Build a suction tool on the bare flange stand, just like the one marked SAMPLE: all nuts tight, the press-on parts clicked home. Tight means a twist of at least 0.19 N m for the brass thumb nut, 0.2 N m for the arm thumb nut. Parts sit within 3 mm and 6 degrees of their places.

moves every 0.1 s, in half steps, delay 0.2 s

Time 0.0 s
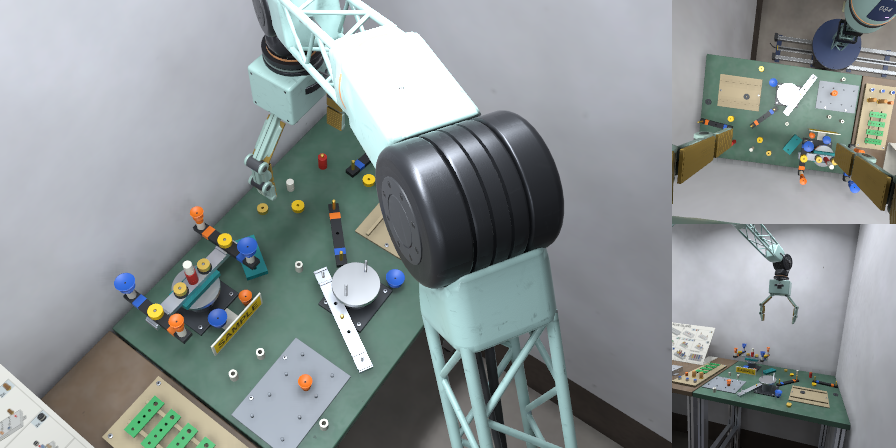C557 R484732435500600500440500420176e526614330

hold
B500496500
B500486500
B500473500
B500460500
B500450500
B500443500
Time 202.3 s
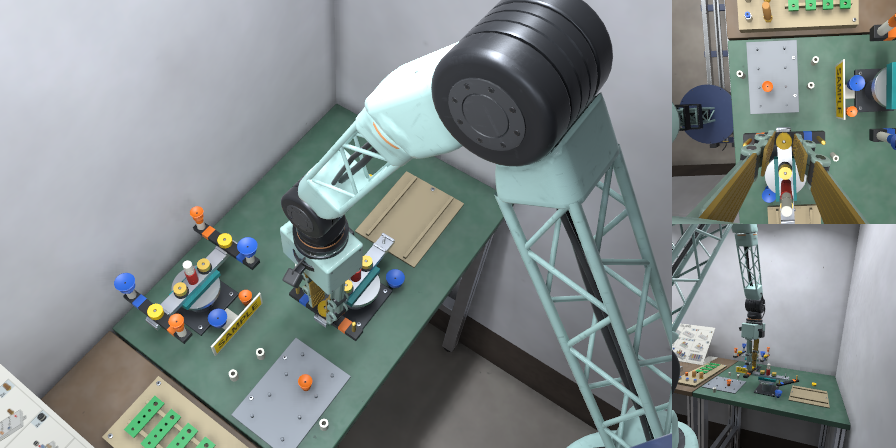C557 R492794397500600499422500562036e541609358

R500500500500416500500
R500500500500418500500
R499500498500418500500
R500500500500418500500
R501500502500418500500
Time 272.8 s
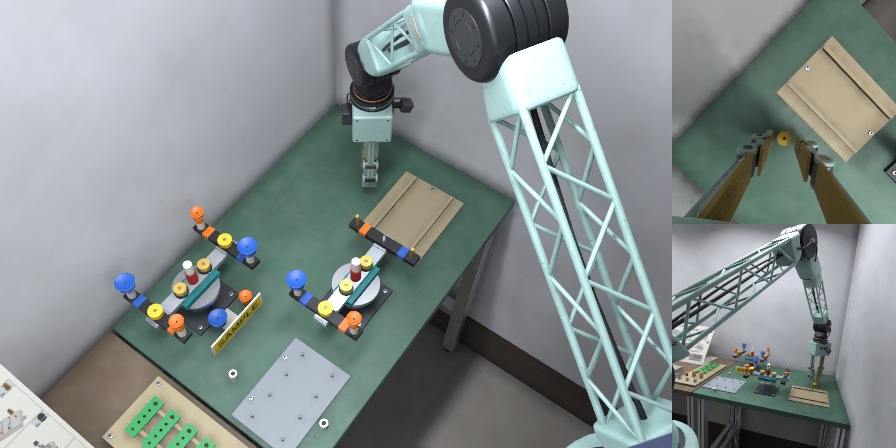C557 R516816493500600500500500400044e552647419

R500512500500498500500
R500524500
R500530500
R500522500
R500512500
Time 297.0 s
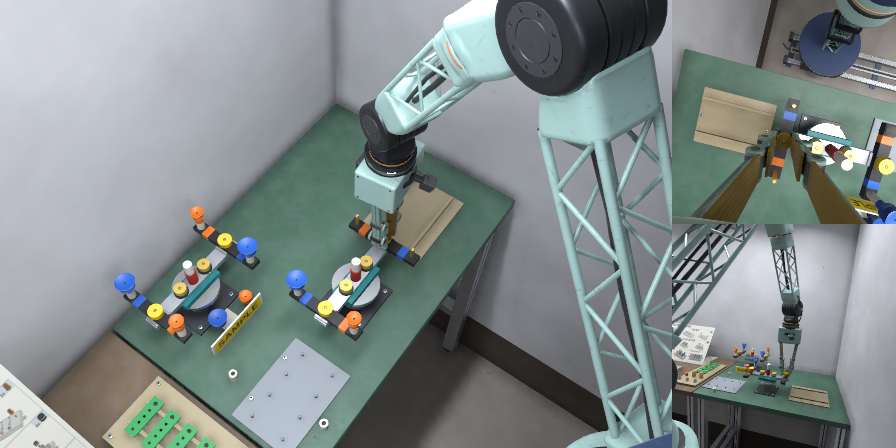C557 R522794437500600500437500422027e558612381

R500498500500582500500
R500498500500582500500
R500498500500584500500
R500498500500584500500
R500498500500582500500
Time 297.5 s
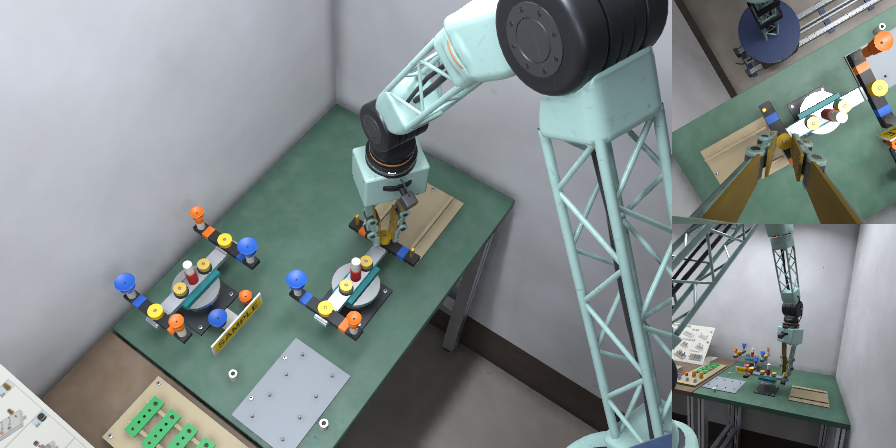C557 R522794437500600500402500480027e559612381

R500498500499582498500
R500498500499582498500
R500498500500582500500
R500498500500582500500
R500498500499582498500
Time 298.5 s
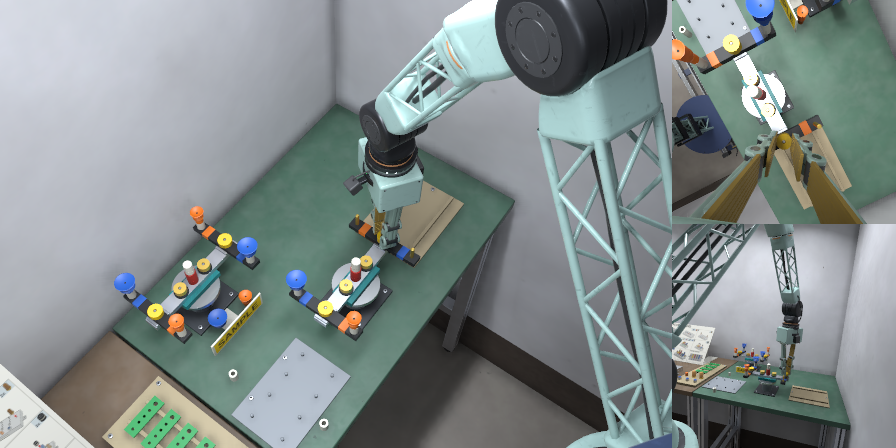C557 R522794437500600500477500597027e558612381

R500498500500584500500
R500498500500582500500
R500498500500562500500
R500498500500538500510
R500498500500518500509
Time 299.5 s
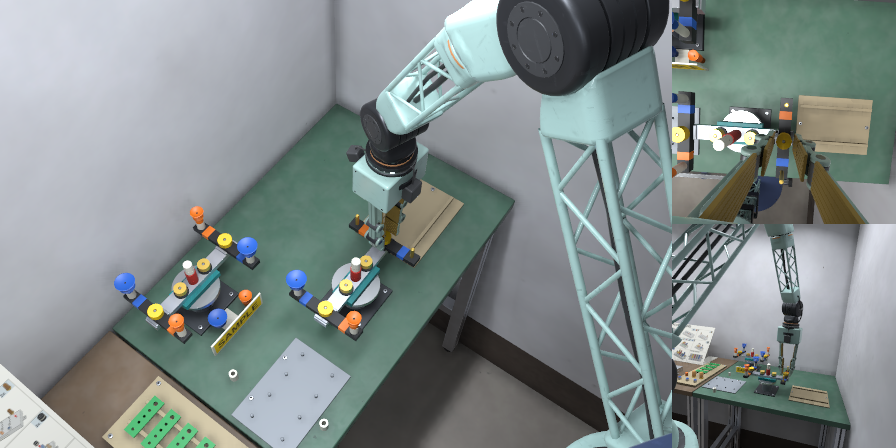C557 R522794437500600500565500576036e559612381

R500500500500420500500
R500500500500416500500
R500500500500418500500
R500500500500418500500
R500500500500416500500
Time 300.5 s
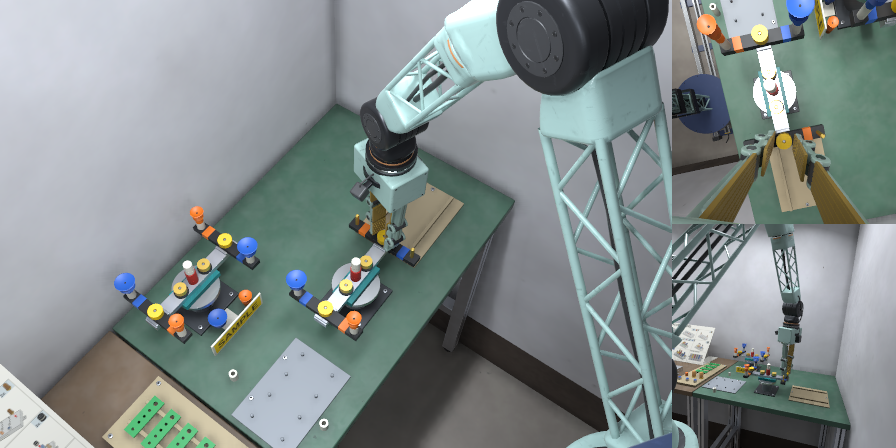C557 R522794437500600499433501575036e559612381

R500500500500418500500
R499500498500418500500
R500500500500418500500
R501500502500418500500
R500500500500418500500
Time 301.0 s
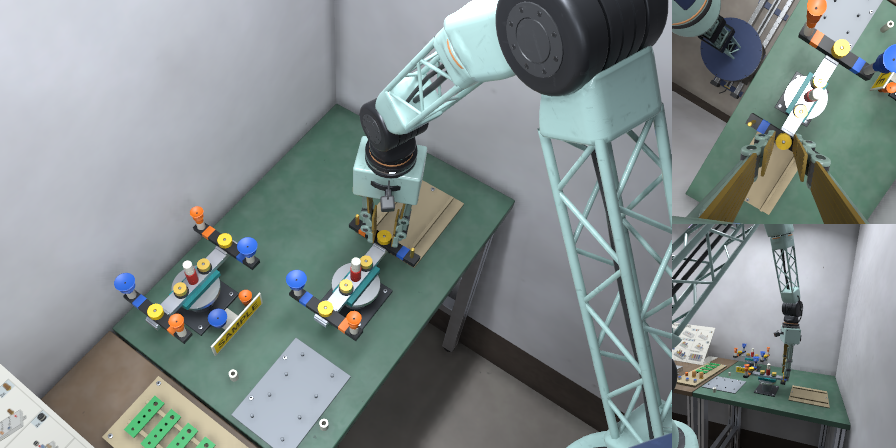C557 R522794437500600499401500515036e559612381

R500500500500418500500
R500500500500418500500
R500500500500416500500
R500500500500418500500
R500500500500418500500
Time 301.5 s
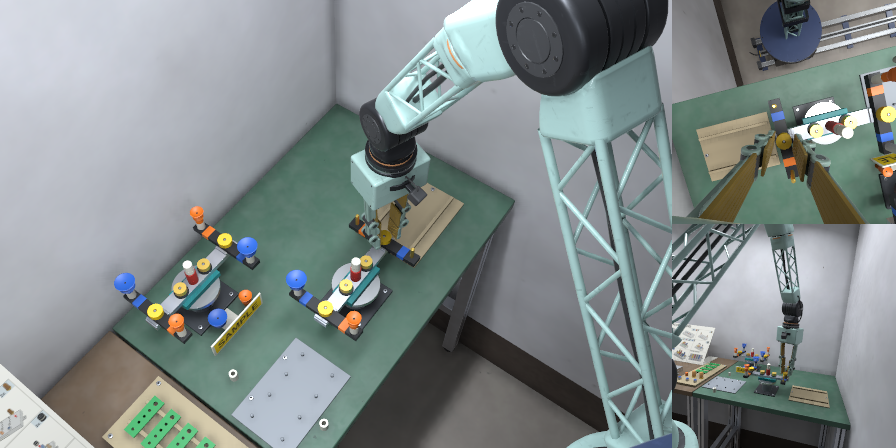C557 R522794437500600499423500436036e559612381

R500500500500418500500
R500500500498418501500
R500500500499418503500
R500500500501416502500
R500500500500416500500
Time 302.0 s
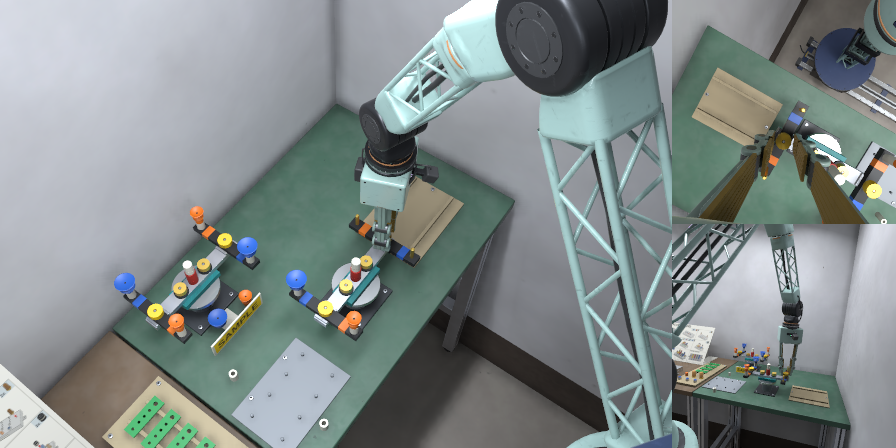C557 R522794437500600499489499401036e559612381

R500500500500418500500
R500500500500418500500
R500498500501418502500
R500500500501418502500
R500502500500418500500
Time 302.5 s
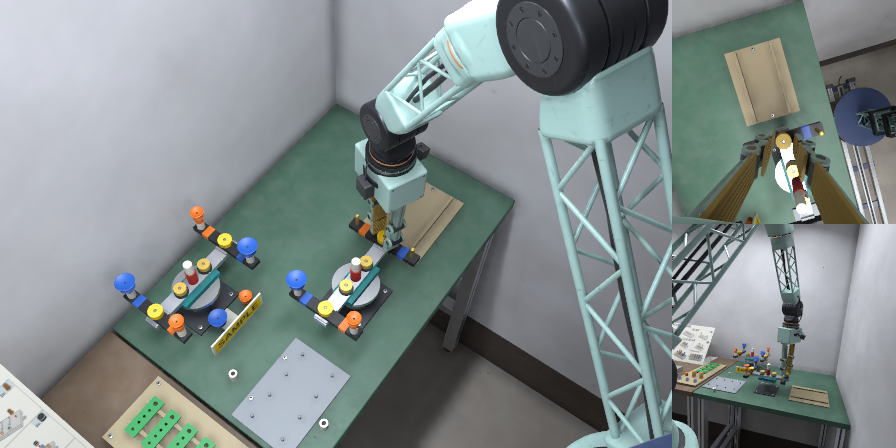C557 R522794437500600500561500421036e559612381

R500500500500418500500
R500500500500418500500
R500500500500418500500
R500500500500432500500
R500500500500456500500
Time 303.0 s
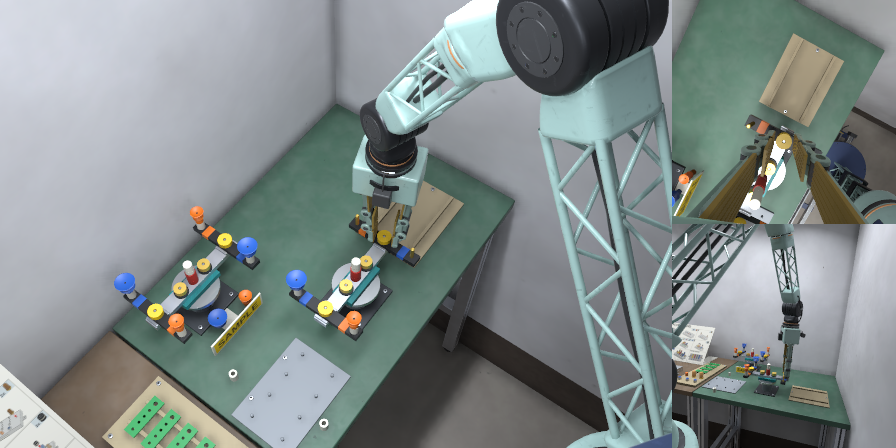C557 R522794437500600500599500486036e559612381

R500500500500478500500
hold
R500500500
R500498500500502500485
hold
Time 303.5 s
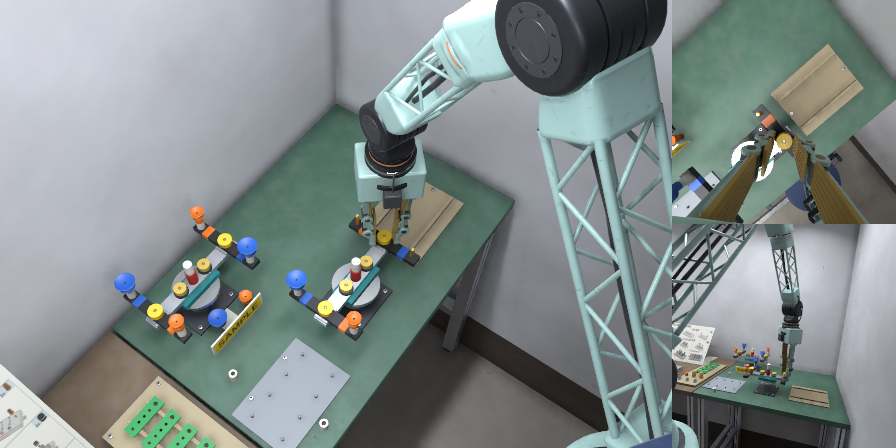C557 R522794437500600500600500507036e558612381

R500500500
hold
hold
hold
hold
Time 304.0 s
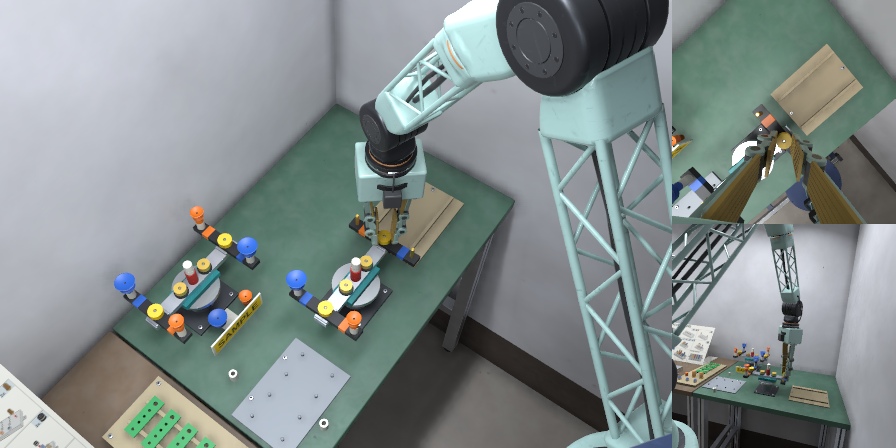C557 R522794437500600500600500507027e559612381

hold
R500500500500534500500
R500500500500568500500
R500500500500582500500
R500500500500582500500
R500500500500584500500
R500500500500582500500
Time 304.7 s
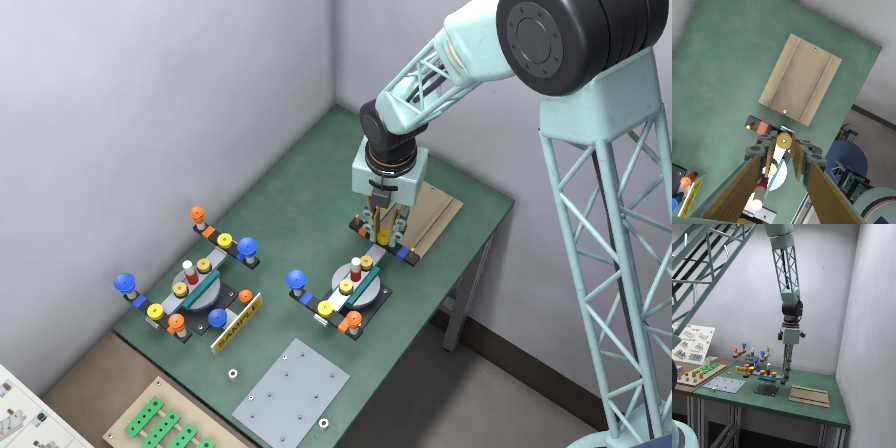C557 R522794437500600500589500454027e559612381

R500500500500582500500
R500500500500582500500
R500500500499582498500
R500500500499582498500
R500500500500584500500
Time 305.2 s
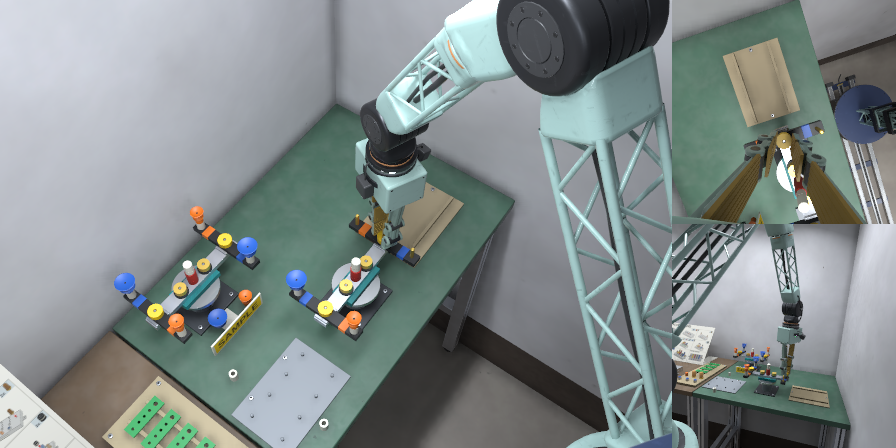C557 R522794437500600500532500405027e559612381

R500500500500584500500
R500500500500582500500
R500500500499582498500
R502500499500582500500
R502500499500582500500
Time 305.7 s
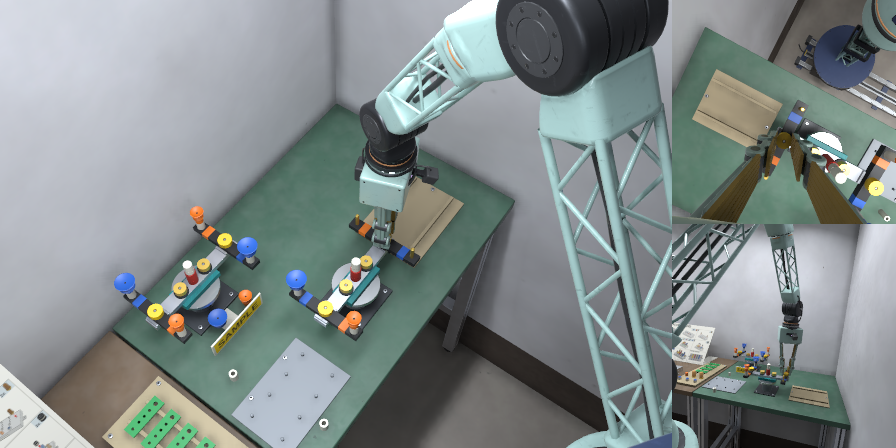C557 R522794437500600500457500410027e559612381

R502500499500582500500
R500500500499584498500
R500500500499584498500
R500500500499582498500
R502500499500582500500
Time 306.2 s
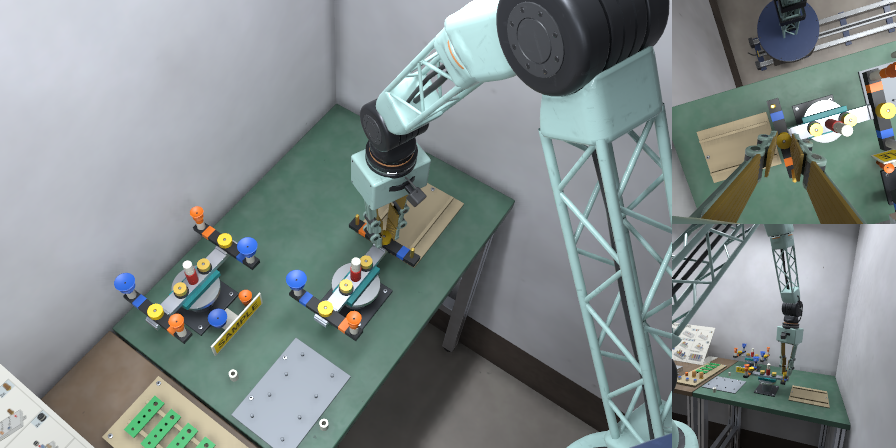C557 R522794437500600500406500466027e559612381

R500500500500582500500
R499500498500582500500
R499500498500582500500
R500500500500584500500
R500500500500584500500
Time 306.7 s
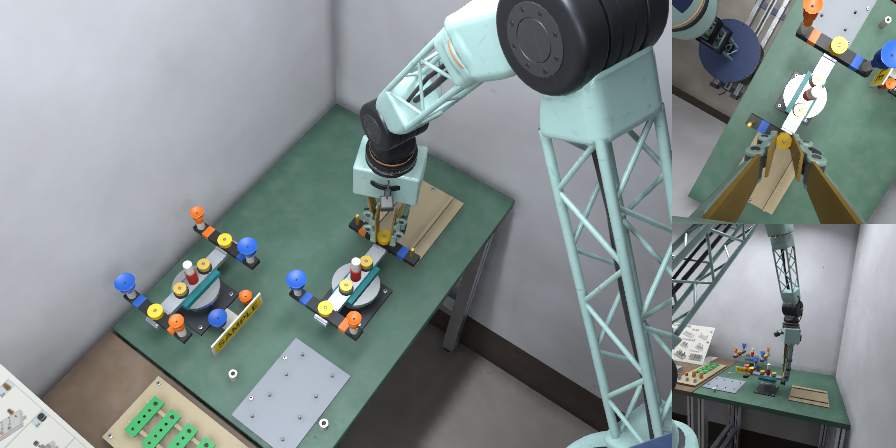C557 R522794437500600500408500540027e559612381

R500500500499582498500
R499500498499582498500
R499500498500582500500
R499500498498582501500
R500500500498582501500
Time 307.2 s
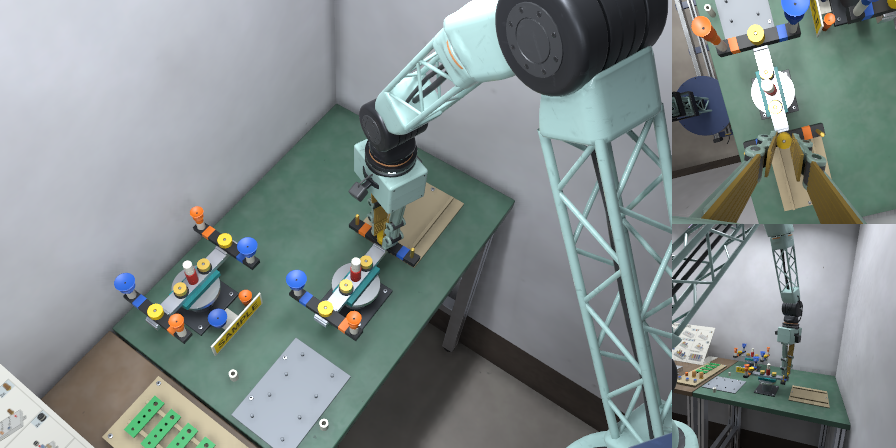C557 R522794437500600500462500593027e558612381

R500500500500584500500
R500500500500584500500
R500500500499582498500
R500500500499580498500
R500500500500562500500
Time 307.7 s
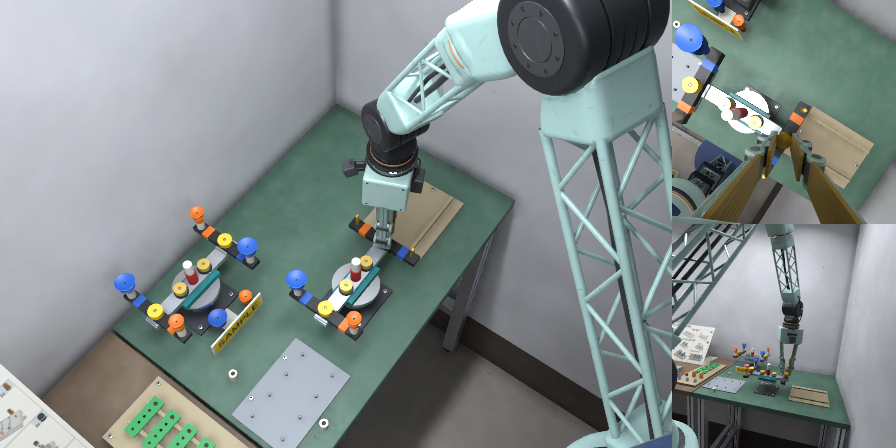C557 R522794437500600500530501595027e559612381

R500500500500540500510
R500500500500520500509
hold
hold
R498500501500496500500
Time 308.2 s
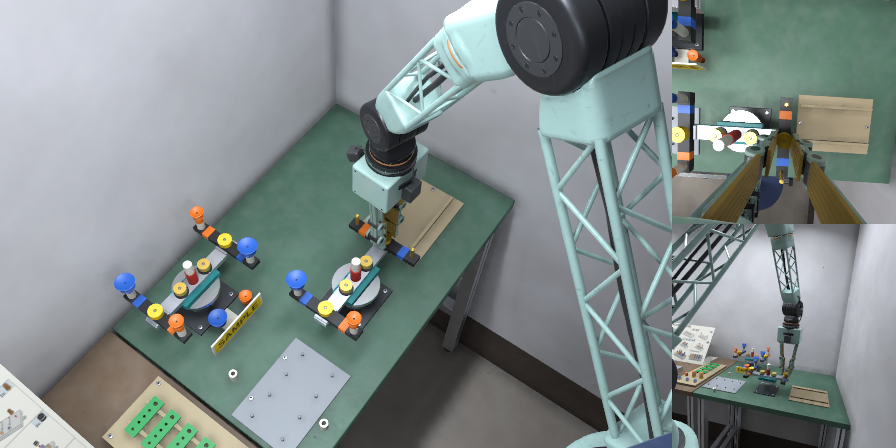C557 R522794437500600499566501575037e559612381

R500500500500472500500
R500500500500440500500
R500500500500422500500
R500498500500418500500
R500500500501420502500
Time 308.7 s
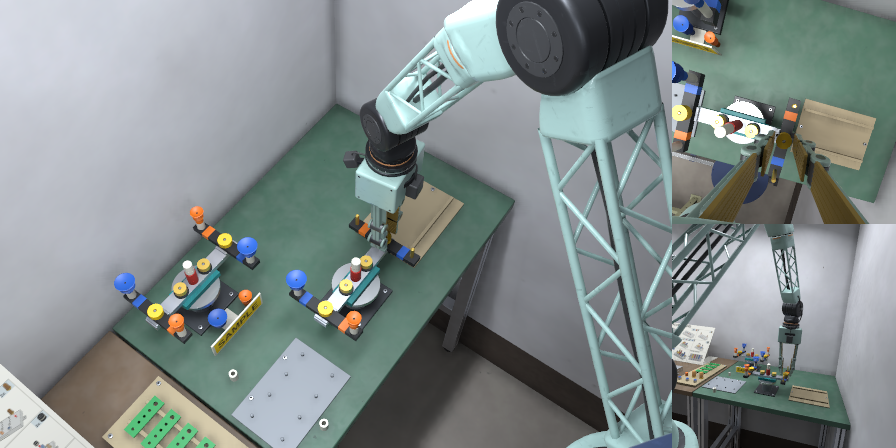C557 R522794437500600499542501591036e559612381

R500500500501420502500
R500500500500420500500
R499500498500418500500
R500500500500418500500
R500500500500420500500
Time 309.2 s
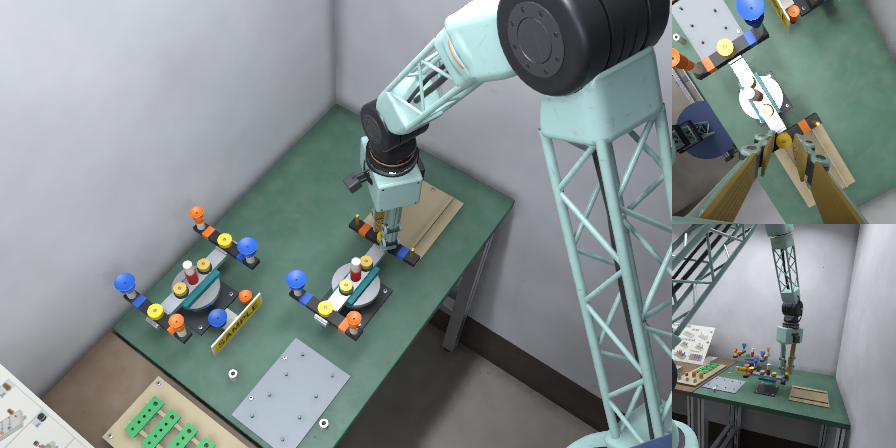C557 R522794437500600500461500592036e559612381

R500500500498420501500
R500500500498420501500
R500500500500420500500
R500500500500418500500
R500500500500416500500
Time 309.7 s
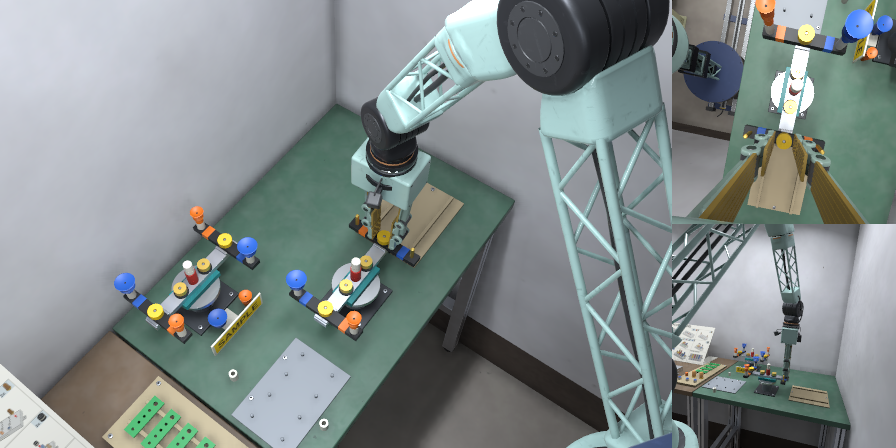C557 R522794437500600499409500541036e559612381

R501500502500416500500
R500500500501416502500
R500500500501416502500
R500500500500416500500
R500500500500416500500
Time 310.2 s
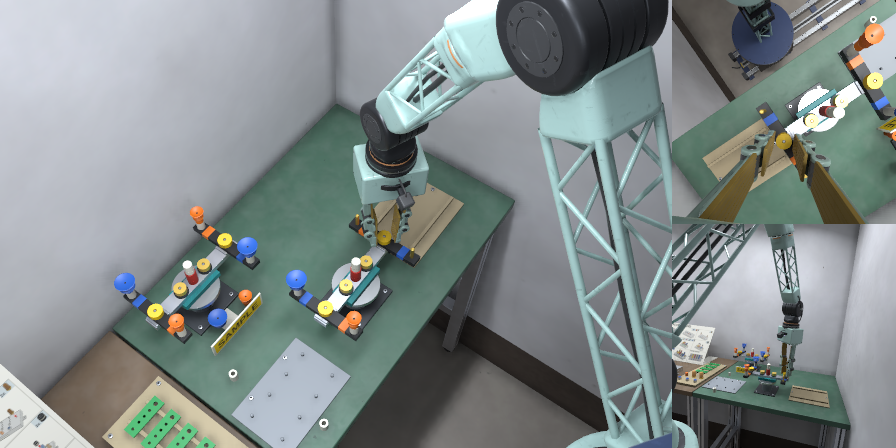C557 R522794437500600499406499465036e559612381

R500500500500416500500
R500500500500416500500
R498500501500416500500
R500500500500416500500
R502500499501416502500
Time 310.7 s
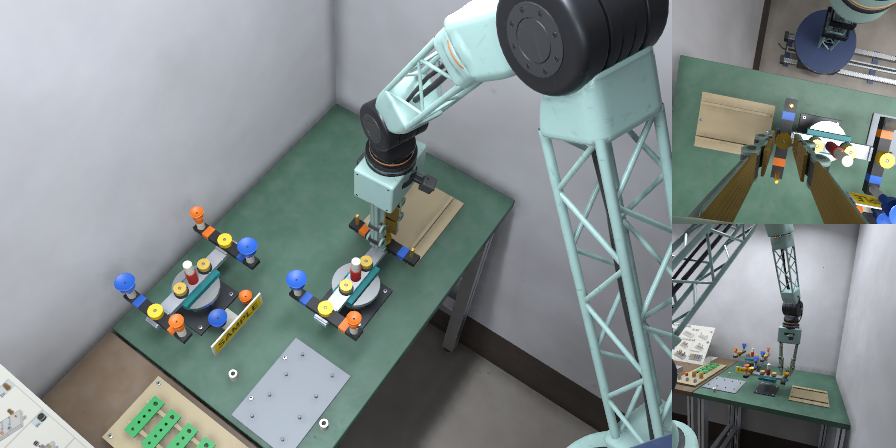C557 R522794437500600499451499413036e559612381

R500500500501416502500
R500500500500416500500
R500500500500414500500
R500500500500416500500
R500500500500420500500
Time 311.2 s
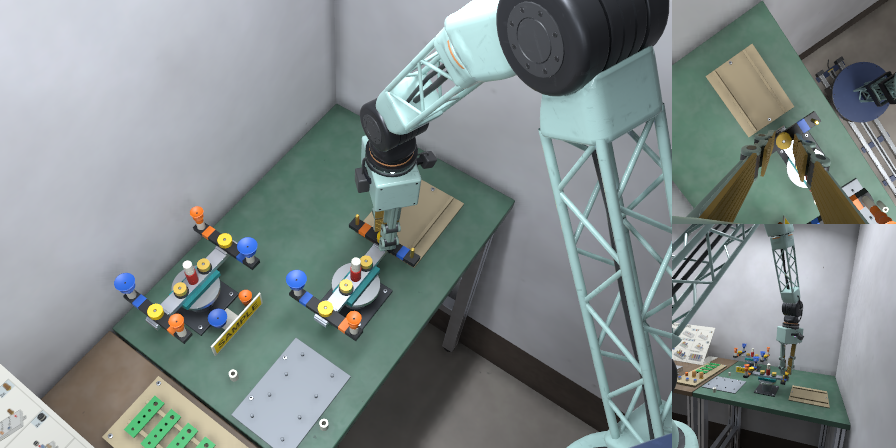C557 R522794437500600500535500406036e559612381

R500500500500436500500
R500500500500460500500
R500500500500480500500
hold
hold
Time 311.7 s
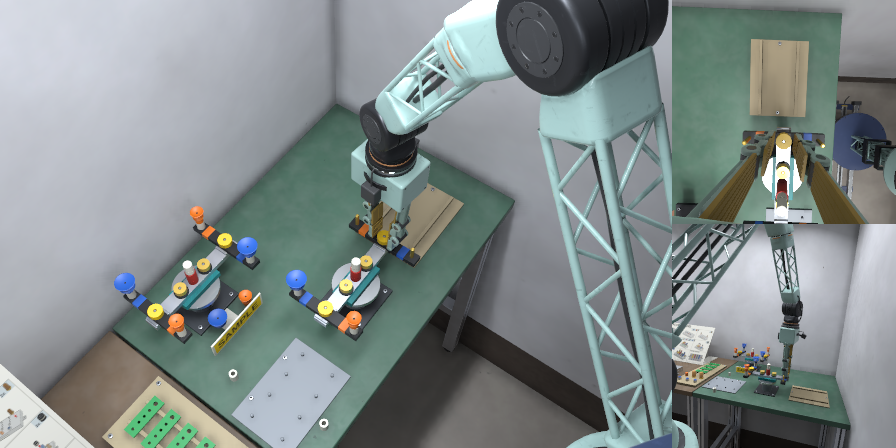C557 R522794437500600500575500434036e559612381

R500500500500502500479
hold
hold
hold
hold
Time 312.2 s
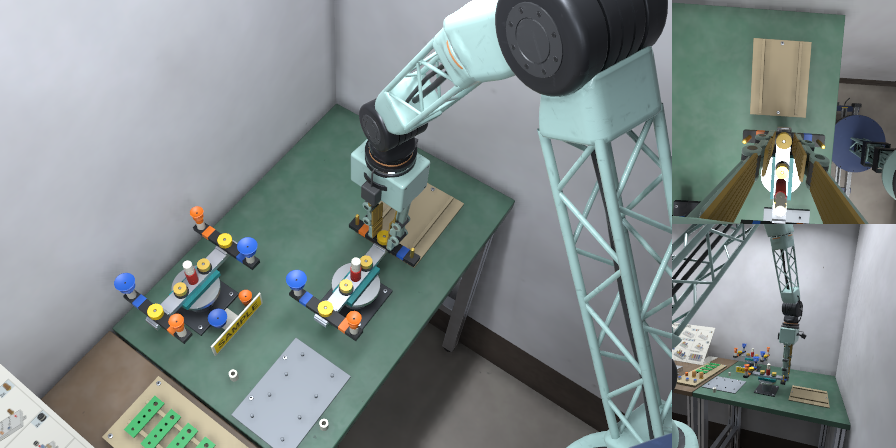C557 R522794437500600500575500434027e558612381

hold
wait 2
R500500500500534500500
R500500500500568500500
R500500500500582500500
R500500500500582500500
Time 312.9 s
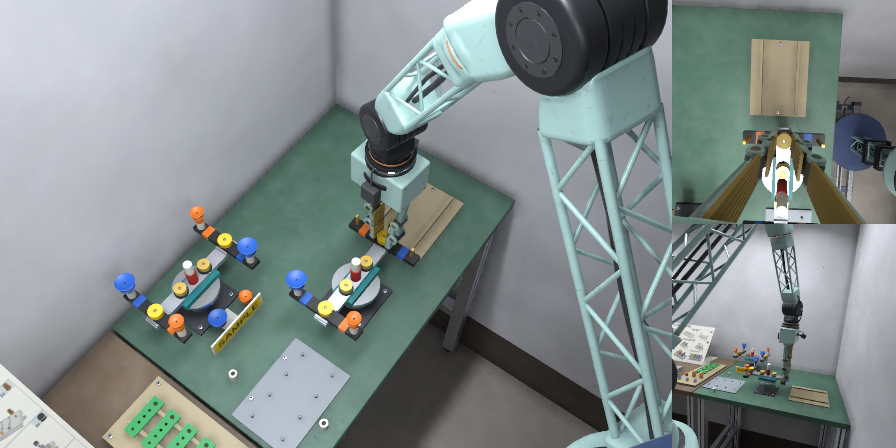C557 R522794437500600500569500428027e558612381

R500500500500580500500
R500500500500580500500
R500498500500582500500
R500498500500582500500
R500498500499582498500
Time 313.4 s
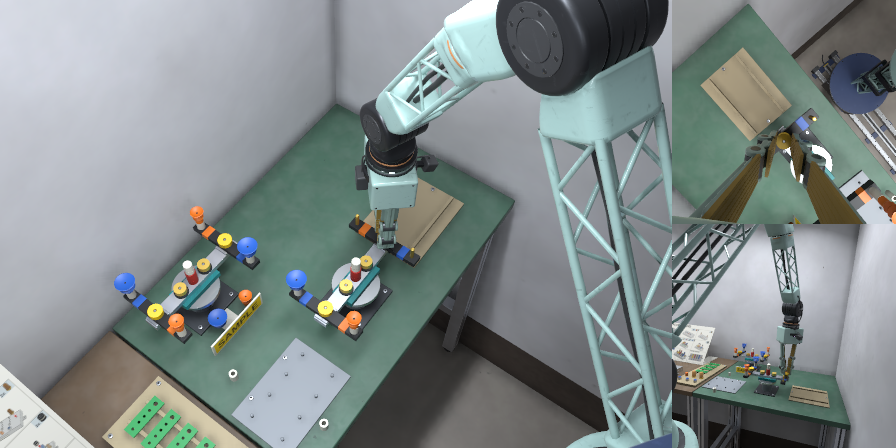C557 R522794437500600500493500400027e559612381

R500498500499582498500
R500498500500582500500
R500498500500582500500
R500498500500582500500
R500498500500582500500
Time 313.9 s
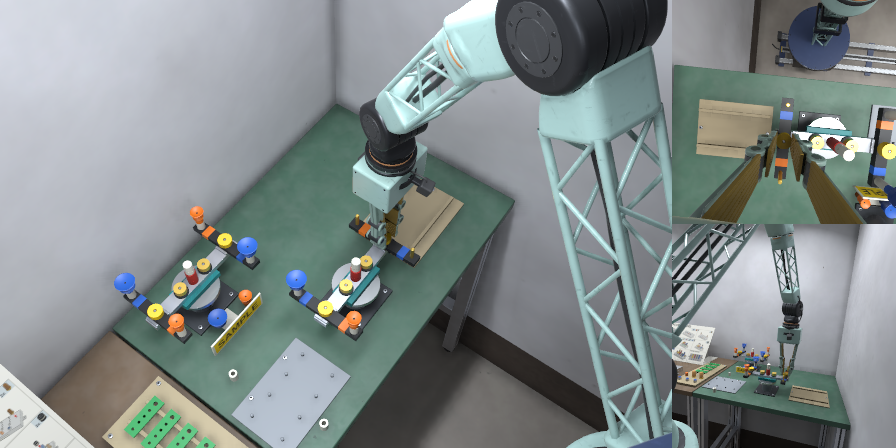C557 R522794437500600499426499433027e559612381

R500498500500580500500
R500498500499580498500
R500498500499582498500
R500498500500582500500
R500498500500582500500
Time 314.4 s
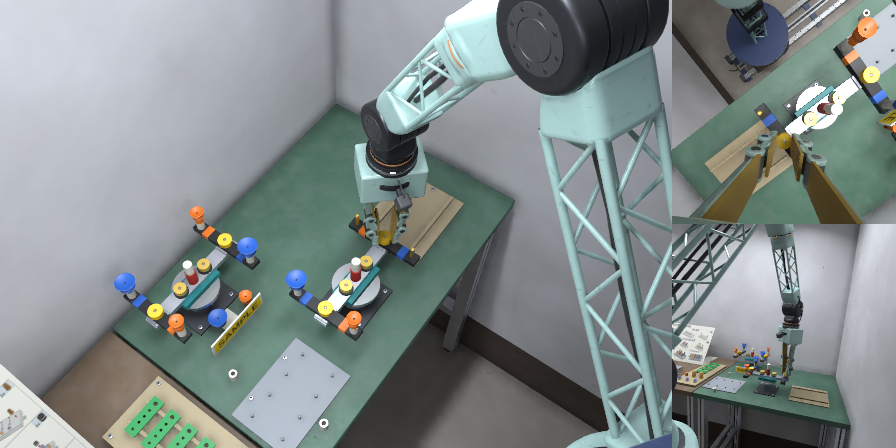C557 R522794437500600499400500502027e559612381

R500498500499582498500
R500498500499582498500
R500498500499582498500
R500498500499582498500
R500498500499580498500
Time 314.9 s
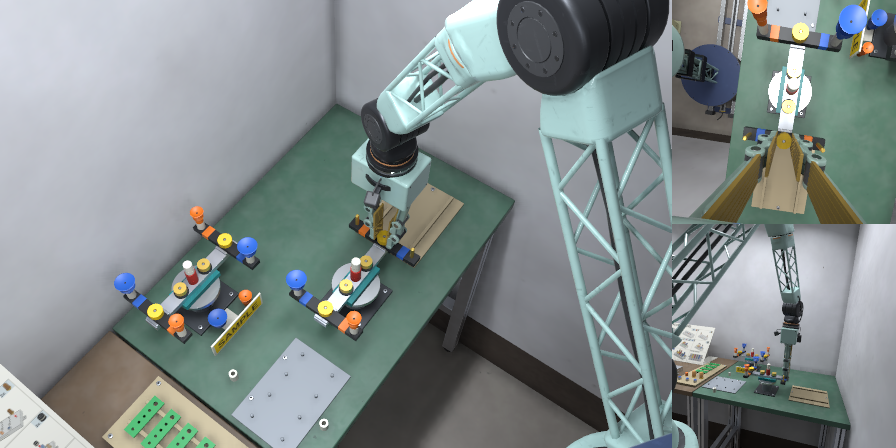C557 R522794437499600499424500565027e559612381

R500498500499562498500
R500498500500540500500
R500498500500522500500
hold
hold
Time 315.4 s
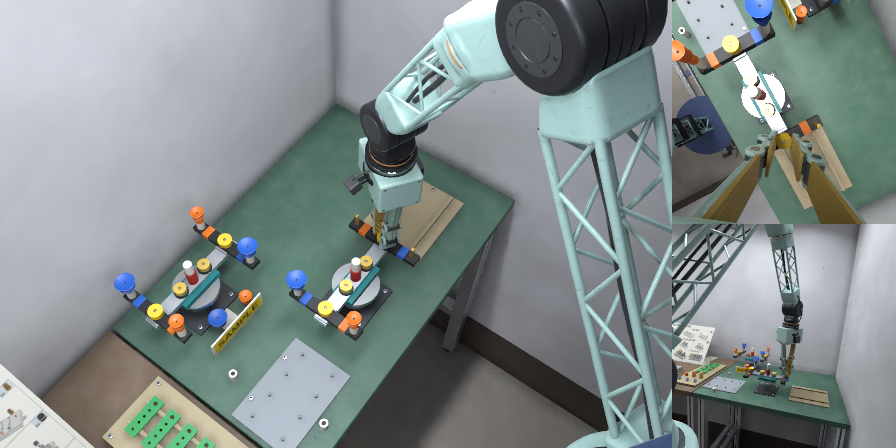C557 R522794437500600500474500597027e559612381

hold
hold
hold
R500496500
hold
hold
R500496500500502500510
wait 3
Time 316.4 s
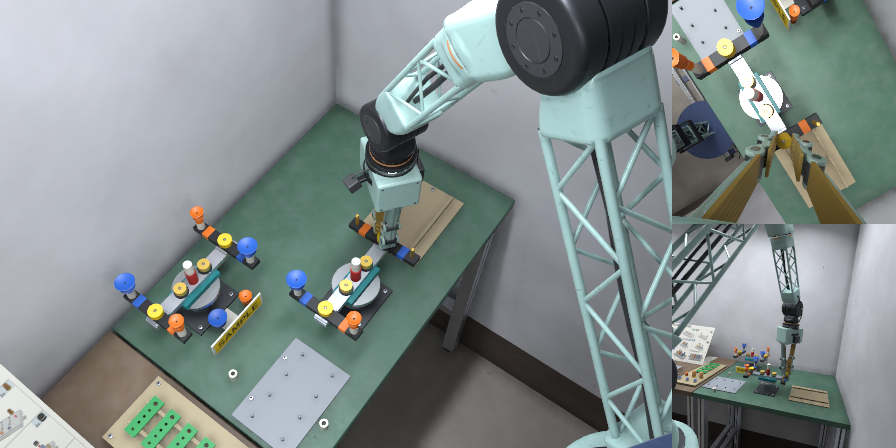C557 R522794437500600500476500597030e559612381

R500494500
R499476498
R492454491500500500494
R476432478
R454428463500496500500
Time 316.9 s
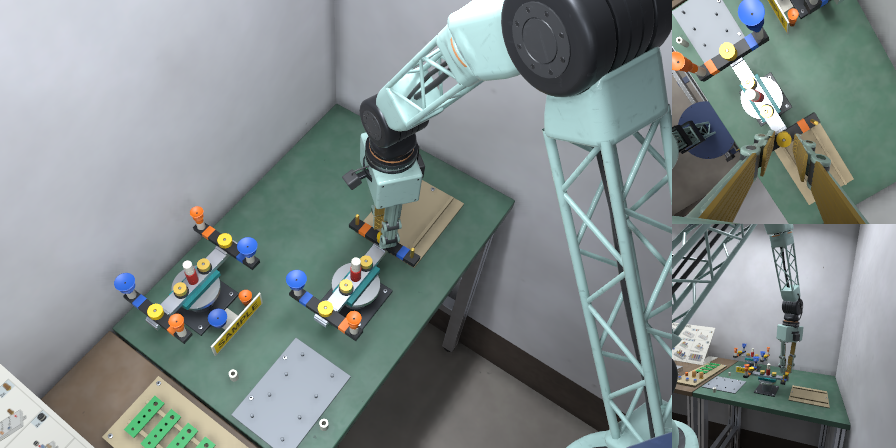C557 R522790437500600500477500597037e560611379

R433440443499488498500
R415464430497482499500
R406486424497478499500
R406496421498474501500
R403500420497472502500
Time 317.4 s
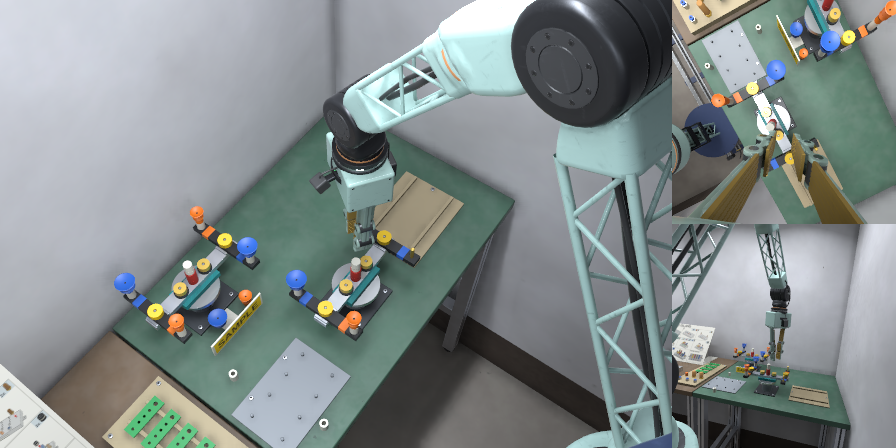C557 R504775421501600501466500594031e556603362

R402500419497474502500
R403502420497474502500
R405504419497472502500
R405502419496472505500
R402504419496474505500
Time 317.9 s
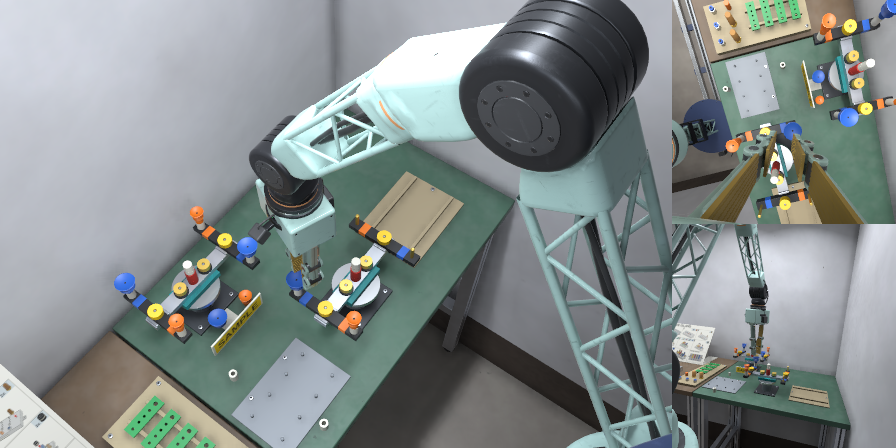C557 R479775400502600501444500583031e543605351

R405506419495474503500
R405518422497474502500
R412538426497474502500
R423566436498476504500
R444596456496482505500
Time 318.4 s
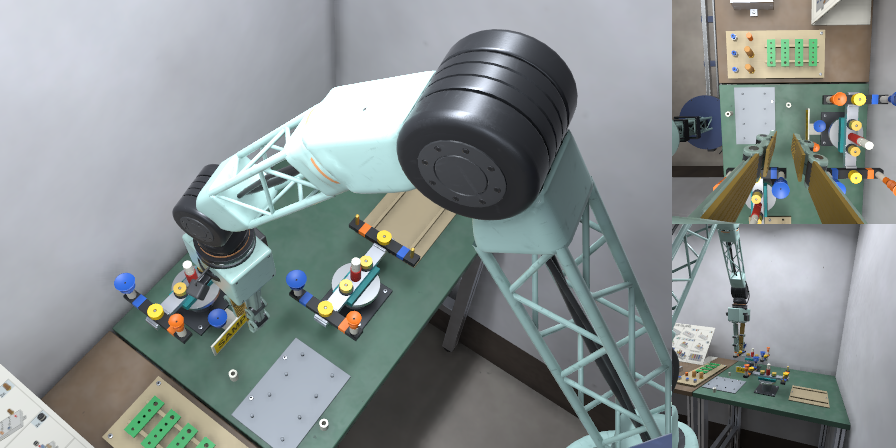C557 R457777382502600501428500569031e532608344

R467612472496488505500
R487618487
R497608495
R500586500
R501560502
